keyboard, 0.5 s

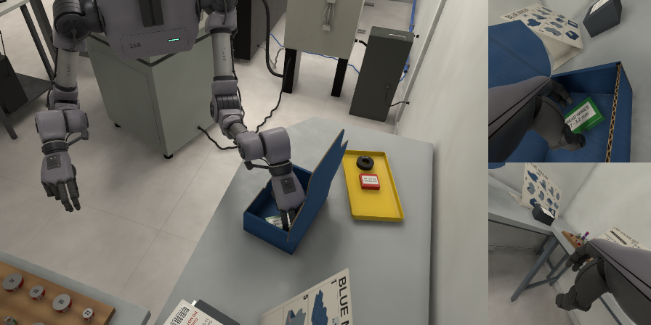R -462 813 652, 12 94 -31, 30 -33 -89, 54, tips 15 12 124, 24 81 125, 5 81 125, -11 40 66, -27 37 59. L 121 858 629, 11 99 -1, -25 4 97, 62, tips 15 -7 124, 24 -83 125, 5 -84 125, -11 -40 66, -27 -37 60. Base. Camera 1695, 1 71 70, 100 -1 0

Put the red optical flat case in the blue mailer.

R> x1 L> r70 x3 thumb -1 -2 0
